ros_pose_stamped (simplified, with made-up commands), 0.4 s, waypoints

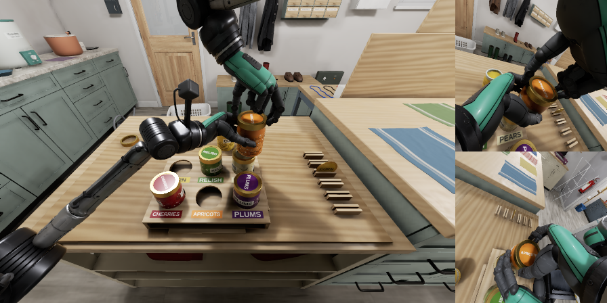R 513 -62 254, 5 0 -100, -31 -95 -1, 69, tips 15 2 125, 24 85 126, 6 87 126, -10 43 56, -22 42 51. L 509 -57 202, 1 -91 -41, -100 0 -1, 65, tips 14 -9 124, 21 -89 125, 4 -90 125, -13 -88 121, -28 -103 103. Base. Head 0 30. Camera 180 0 434, 75 0 -67, 0 -100 0
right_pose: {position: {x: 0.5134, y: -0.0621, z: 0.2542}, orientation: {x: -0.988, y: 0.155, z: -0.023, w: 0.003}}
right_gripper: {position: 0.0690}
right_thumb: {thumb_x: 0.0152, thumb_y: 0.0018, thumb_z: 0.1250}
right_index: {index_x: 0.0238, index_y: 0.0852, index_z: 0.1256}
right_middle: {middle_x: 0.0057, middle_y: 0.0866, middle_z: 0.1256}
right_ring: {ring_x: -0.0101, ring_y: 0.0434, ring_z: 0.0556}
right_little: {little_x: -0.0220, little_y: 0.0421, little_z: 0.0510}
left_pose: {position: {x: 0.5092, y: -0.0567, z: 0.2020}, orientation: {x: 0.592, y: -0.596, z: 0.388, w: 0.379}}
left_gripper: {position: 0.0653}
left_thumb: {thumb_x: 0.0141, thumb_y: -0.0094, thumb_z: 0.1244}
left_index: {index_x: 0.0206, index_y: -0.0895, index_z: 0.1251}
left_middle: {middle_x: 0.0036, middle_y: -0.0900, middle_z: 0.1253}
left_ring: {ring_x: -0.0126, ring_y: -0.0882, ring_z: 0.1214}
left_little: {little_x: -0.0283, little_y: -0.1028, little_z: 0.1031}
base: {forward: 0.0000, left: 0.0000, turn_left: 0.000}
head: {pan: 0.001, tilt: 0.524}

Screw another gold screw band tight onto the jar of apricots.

right_pose: {position: {x: 0.5125, y: -0.0591, z: 0.2508}, orientation: {x: -0.981, y: -0.191, z: -0.013, w: 0.001}}
right_gripper: {position: 0.0834}
right_thumb: {thumb_x: 0.0152, thumb_y: -0.0032, thumb_z: 0.1249}
right_index: {index_x: 0.0238, index_y: 0.0952, index_z: 0.1256}
right_middle: {middle_x: 0.0057, middle_y: 0.0955, middle_z: 0.1256}
right_ring: {ring_x: -0.0101, ring_y: 0.0412, ring_z: 0.0617}
right_little: {little_x: -0.0221, little_y: 0.0409, little_z: 0.0551}
left_pose: {position: {x: 0.5087, y: -0.0568, z: 0.2036}, orientation: {x: 0.591, y: -0.597, z: 0.389, w: 0.378}}
left_gripper: {position: 0.0508}
left_thumb: {thumb_x: 0.0170, thumb_y: -0.0413, thumb_z: 0.1184}
left_index: {index_x: 0.0201, index_y: -0.0726, index_z: 0.1247}
left_middle: {middle_x: 0.0041, middle_y: -0.0800, middle_z: 0.1243}
left_ring: {ring_x: -0.0119, ring_y: -0.0835, ring_z: 0.1213}
left_little: {little_x: -0.0283, little_y: -0.1030, little_z: 0.1035}
base: {forward: 0.0000, left: -0.0001, turn_left: 0.000}
